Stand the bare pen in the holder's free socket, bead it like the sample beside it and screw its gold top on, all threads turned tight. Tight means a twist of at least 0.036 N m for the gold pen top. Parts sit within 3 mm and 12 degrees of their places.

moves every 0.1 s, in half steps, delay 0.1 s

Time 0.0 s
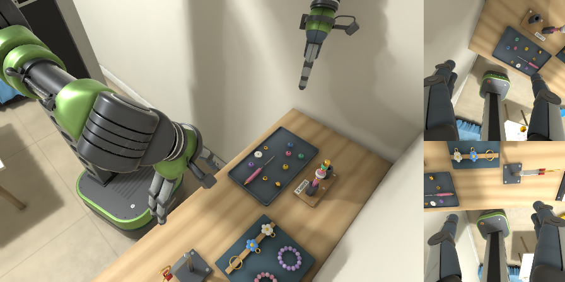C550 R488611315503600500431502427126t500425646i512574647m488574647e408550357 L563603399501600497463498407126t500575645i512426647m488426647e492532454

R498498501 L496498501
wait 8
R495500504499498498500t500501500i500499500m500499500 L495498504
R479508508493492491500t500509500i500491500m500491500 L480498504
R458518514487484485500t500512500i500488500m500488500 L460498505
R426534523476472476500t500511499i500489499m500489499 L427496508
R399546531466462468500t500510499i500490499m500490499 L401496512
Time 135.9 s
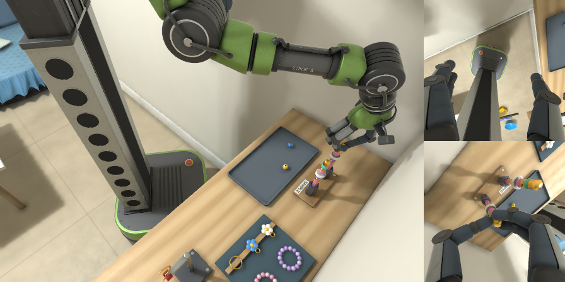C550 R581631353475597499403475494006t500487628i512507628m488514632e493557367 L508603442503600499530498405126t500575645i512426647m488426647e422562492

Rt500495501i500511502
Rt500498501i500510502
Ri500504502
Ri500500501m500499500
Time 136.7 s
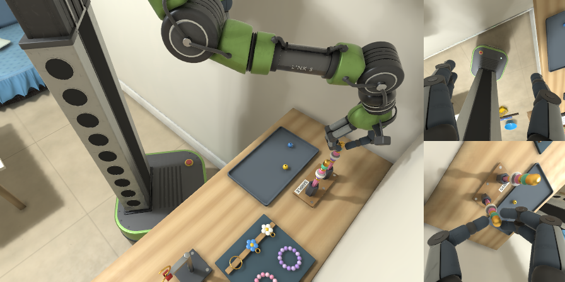C550 R580631354476597498403476492015t500484629i512517630m488515630e493557367 L508603442503600499530498405126t500575645i512426647m488426647e422562491

R497498503500406500500t500504498i500497499m500497499
R499498502500386500500t500500501i500499500m500500501
R499498502500378500500t500499501m500501501
R497498503500376500500
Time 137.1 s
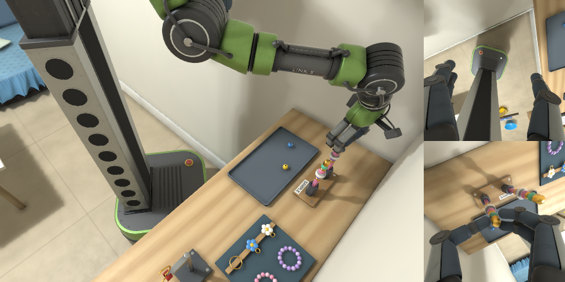C550 R580631353481597484425475438013t500485629i512515630m488514631e494556367 L508603442503600499530498405126t500575645i512426647m488426647e422562491

R497498503502374499500m500501500
R497498503502374499500
R496498501502374499500
R496498501500374500500
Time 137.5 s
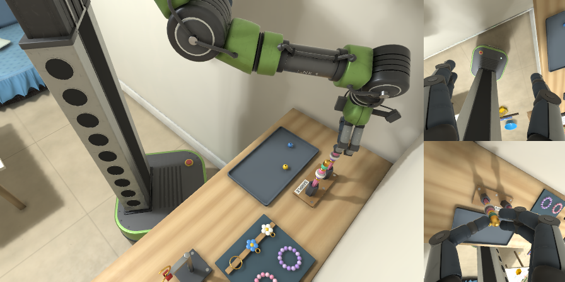C550 R580631354497597476488475404014t500484629i512515630m488515631e496555366 L508603442503600499530498405126t500575645i512426647m488426647e422562491

R496498501500376500500
R496498501500376500500
R496498501502384499500
R496498501502420501500
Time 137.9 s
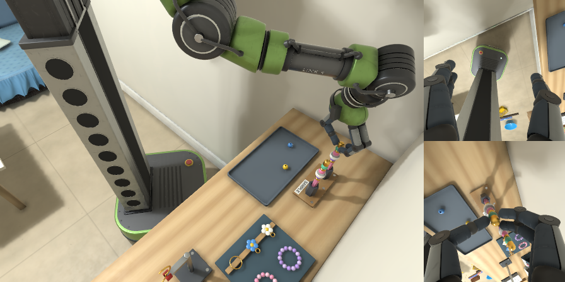C550 R580631353515597480556475421014t500484629i512515630m488515631e499554366 L508603442503600499530498405126t500575645i512426647m488426647e422562491

R497498503501460502500
hold
R498498501
hold
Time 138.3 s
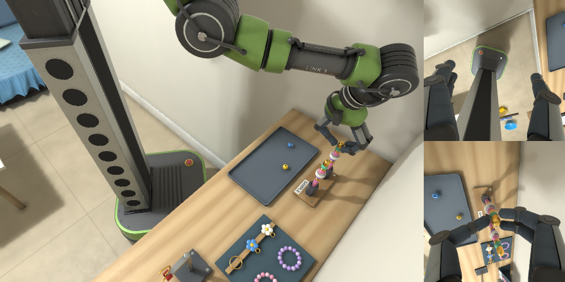C550 R580631354517597483569476432014t500484629i512515630m488515631e500554366 L508603442503600499530498405126t500575645i512426647m488426647e422562492

hold
hold
hold
R500498500
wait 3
R498498501499510498500t500505500i500496500m500495499
R500498500499524498500
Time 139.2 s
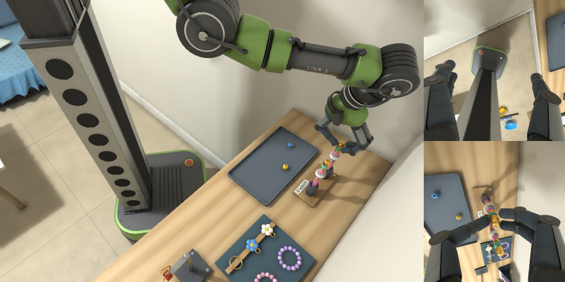C550 R580631354517597483569476431013t500484629i512515630m488515631e500554366 L508603442503600499530498405126t500575645i512426647m488426647e422562492

R501498502500560500500t500505500i500495500m500495500
R501498502500594500500i500495500m500495500
R501498502500618500500t500501499i500500499m500500499
R499498502502620499500t500503498i500499499m500499499
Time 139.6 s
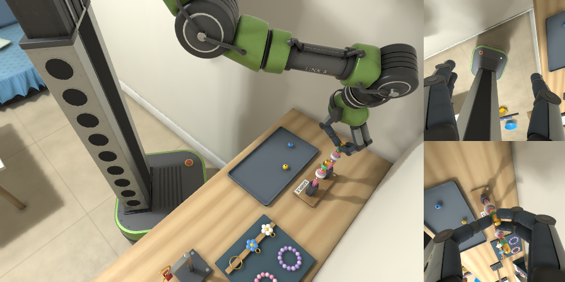C550 R581631353509597477538475411005t500489630i512510631m488510631e499554366 L508603442503600499530498405126t500575645i512426647m488426647e422562491

R499498502502588499500t500504497m500498498
Rt500503498
Ri500499500
hold
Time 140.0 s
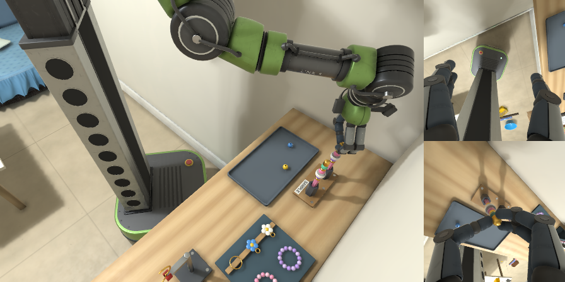C550 R581631354498597476493476403004t500490629i512510630m488511631e497555366 L508603442503600499530498405126t500575645i512426647m488426647e422562492

hold
R498498501499524498500
R498498501500550500500
R500498500500584500500
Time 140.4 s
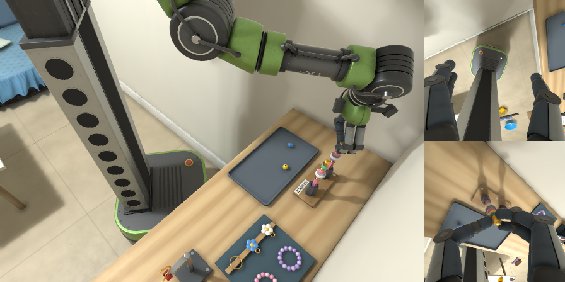C550 R581631354496597476485476404004t500490629i512509630m488511631e496555366 L508603442503600499530498405126t500575645i512426647m488426647e422562492

R500498500500610500500
R499498498499626498500
R500498500501624498500
R500498500501588498500t500503499
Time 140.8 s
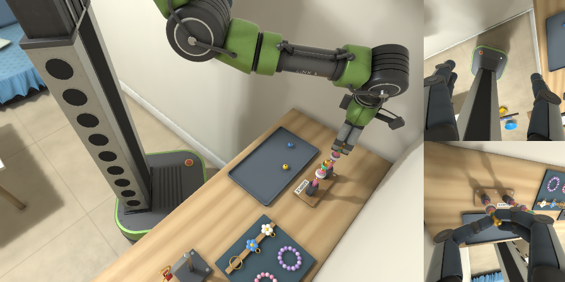C550 R581631353482597483431475432003t500490629i512509630m488512631e494556367 L508603442503600499530498405126t500575645i512426647m488426647e422562491

R499498502501546498500
R498498501500516500500
hold
hold
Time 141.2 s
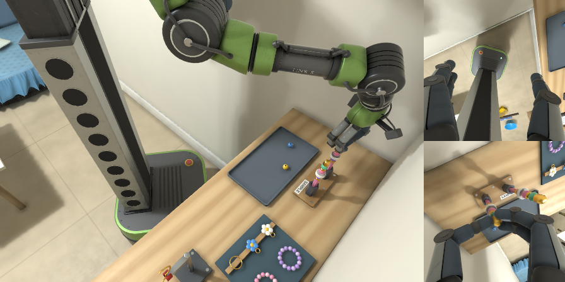C550 R581631353479597489414476455003t500490629i512509629m488512631e494557367 L508603442503600499530498405126t500575645i512426647m488426647e422562492

hold
R496498501500526500500t500501499m500498499
R496498499500550500500t500499500m500499500
R498498499500568500500t500498500i500502500m500501500
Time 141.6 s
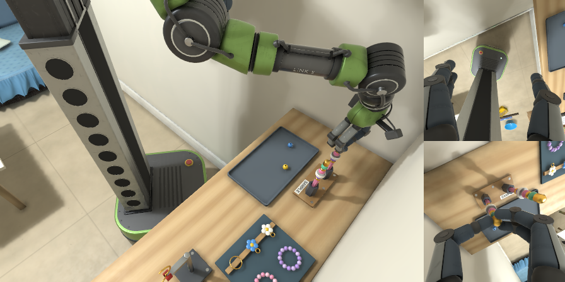C550 R581631353478597491411476462004t500490629i512509629m488512631e493557367 L508603442503600499530498405126t500575645i512426647m488426647e422562492

R498498499500570500500t500497500i500503500m500503500
R498500501499550498500t500497500i500505500m500504500
R498500501499526498500t500497500m500504500
Rt500497500i500504500m500502499
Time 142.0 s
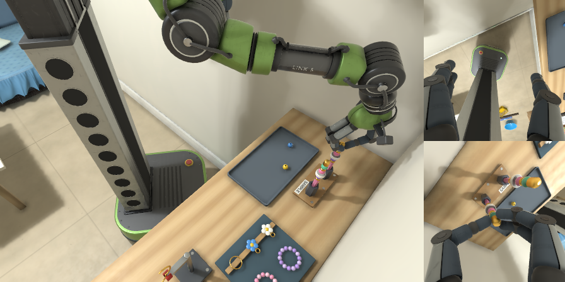C550 R581631353476597499403476496011t500486629i512512629m488515631e493557367 L508603442503600499530498405126t500575645i512426647m488426647e422562492

hold
Ri500502501
hold
R498488501t500491500i500509501m500508500
R498470501t500487500i500513500m500512500
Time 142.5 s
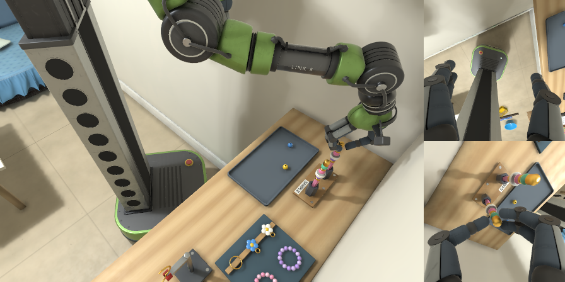C550 R581631353476597500403476497016t500483629i512516630m488517630e493557367 L508603442503600499530498405126t500575645i512426647m488426647e422562491

R490444503499500496500i500511500
R474420505499500488500
R446418509497500474500m500502500
R413436515496500457500
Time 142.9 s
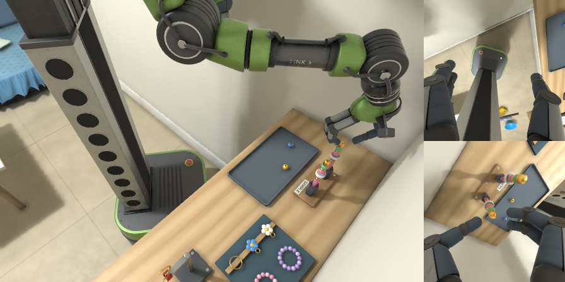C550 R579621354481598499402481498040t500471629i512528630m488528630e484560369 L508603442502600499530498405126t500575645i512426647m488426647e422562492

R387466518497498445500
R373490520495498439500
R381506520496500441500
R401516516496500449500
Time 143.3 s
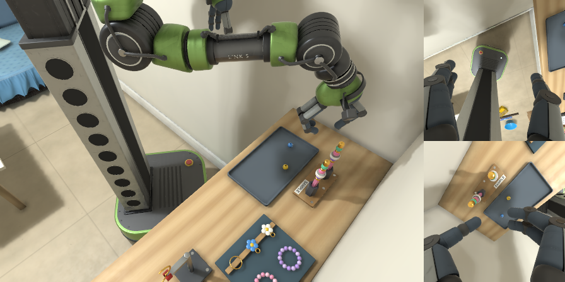C550 R561616357512599496401512497040t500471629i512528631m488528630e448564375 L507603442503600499530498405126t500575645i512426647m488426647e422562491

R432518509496500464500
R464512504
hold
hold
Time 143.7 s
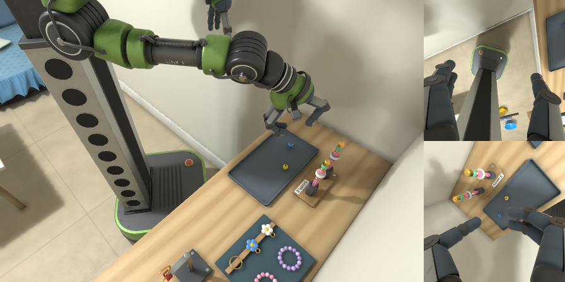C550 R551618358532595494405532496040t500471629i512528631m488528630e433562379 L507603442503600499530498405126t500575645i512426647m488426647e422562491

hold
hold
hold
hold
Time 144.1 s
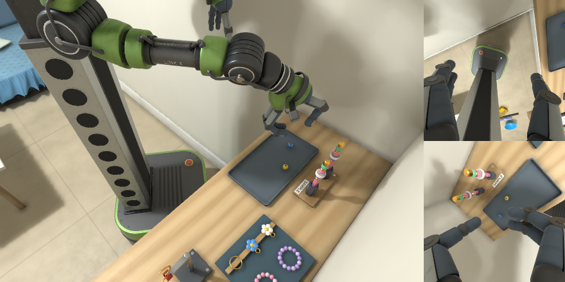C550 R551618358532595494405532496040t500471629i512528631m488528630e433561379 L508603442503600499530498405126t500575645i512426647m488426647e422562491

hold
R498500501
hold
hold
